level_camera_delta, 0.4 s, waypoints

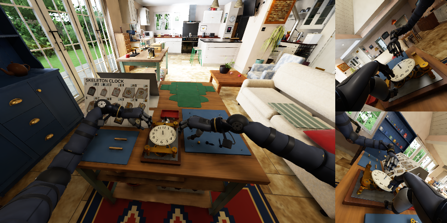R 84 408 362, -43 89 17, -81 -46 37, 33, tips 15 23 124, 23 70 125, 6 71 125, -10 40 66, -22 39 60. L -114 411 420, 50 87 1, -87 50 -2, 29, tips 15 -25 124, 24 -68 125, 6 -69 125, -10 -41 66, -22 -39 60. Base. Camera 513, 0 60 80, 100 0 0

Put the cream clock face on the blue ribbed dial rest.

R465523503505487504484t500512498i500493499m500492499r500500499l501500499 L519520497500500500500t500500500i500500500m500500500r500500500l500500500
